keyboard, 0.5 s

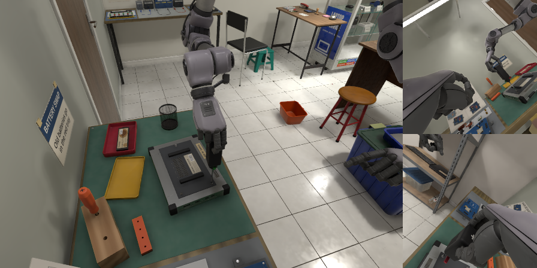R 39 449 471, 2 100 2, 31 1 -95, 35, tips 21 18 124, 22 69 126, 5 67 125, -12 43 56, -28 40 50. L 393 445 341, -68 73 -8, 72 68 8, 0, tips 33 -78 95, 26 -110 121, 5 -40 64, -11 -38 59, -27 -36 55. Base. Camera 688, 0 66 75, 100 0 0

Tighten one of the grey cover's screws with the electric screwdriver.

R> a1 r4 w1 q9 x17 thumb -4 -2 2 index 0 -1 -1 middle 0 1 1
